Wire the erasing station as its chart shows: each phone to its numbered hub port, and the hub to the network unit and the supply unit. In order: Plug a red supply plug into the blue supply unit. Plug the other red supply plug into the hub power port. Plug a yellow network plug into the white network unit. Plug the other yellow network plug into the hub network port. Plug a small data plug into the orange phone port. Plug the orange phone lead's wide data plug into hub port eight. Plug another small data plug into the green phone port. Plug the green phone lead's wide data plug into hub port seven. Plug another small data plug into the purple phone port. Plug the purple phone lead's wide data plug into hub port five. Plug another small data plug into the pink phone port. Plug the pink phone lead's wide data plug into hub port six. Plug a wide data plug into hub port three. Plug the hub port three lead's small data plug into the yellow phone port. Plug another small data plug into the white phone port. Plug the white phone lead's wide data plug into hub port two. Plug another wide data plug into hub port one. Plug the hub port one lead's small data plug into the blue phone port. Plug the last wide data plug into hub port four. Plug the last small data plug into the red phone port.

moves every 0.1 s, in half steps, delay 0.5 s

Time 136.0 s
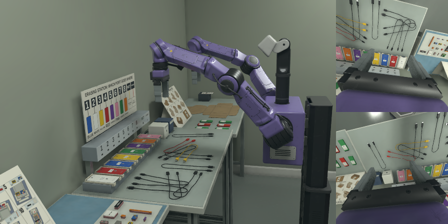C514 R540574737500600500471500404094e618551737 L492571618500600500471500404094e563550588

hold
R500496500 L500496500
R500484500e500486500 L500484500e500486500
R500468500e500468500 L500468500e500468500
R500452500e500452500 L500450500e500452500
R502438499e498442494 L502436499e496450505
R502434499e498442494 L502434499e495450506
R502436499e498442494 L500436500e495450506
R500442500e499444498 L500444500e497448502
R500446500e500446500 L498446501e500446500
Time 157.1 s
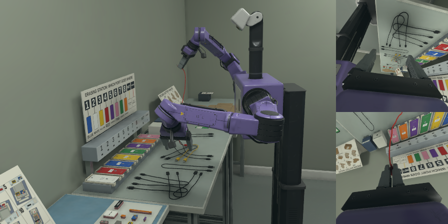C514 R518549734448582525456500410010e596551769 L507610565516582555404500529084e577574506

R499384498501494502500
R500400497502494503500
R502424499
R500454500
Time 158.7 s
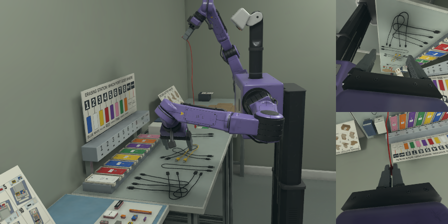C514 R525511744441579519470500404010e595537762 L507610565516582555404500529084e577574506

hold
hold
hold
hold
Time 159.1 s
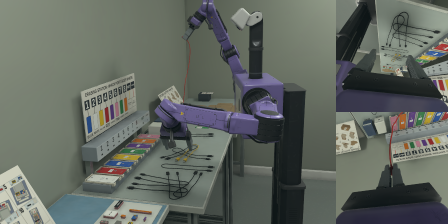C514 R525511744441579518470500404010e595537762 L507610566516582555404500529084e577574506

hold
hold
hold
hold
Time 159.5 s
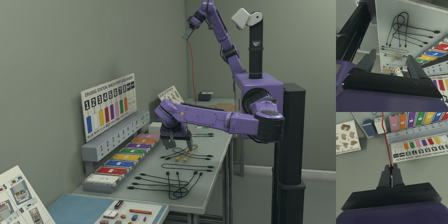C514 R525511744441579518470500404010e595537762 L507610566516582555404500529084e577574506

hold
hold
hold
hold
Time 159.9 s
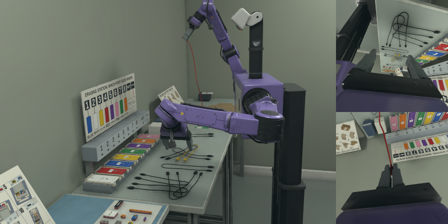C514 R525511744441579518470500404010e595537762 L507610565516582555404500529084e577574506

hold
hold
hold
hold
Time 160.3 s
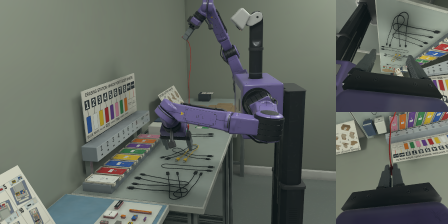C514 R525511744441579518470500404010e595537762 L507610566516582555404500529084e577574506

hold
hold
hold
hold
